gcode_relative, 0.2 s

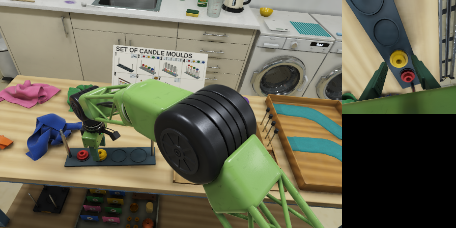R 1025 272 37, 0 0 -100, -82 57 0, 60. Base. Camera 445 346 760, 61 -40 -68, -48 -87 8

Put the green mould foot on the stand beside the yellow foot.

G91 G1 X-1.2 Y-2.7 Z40.6
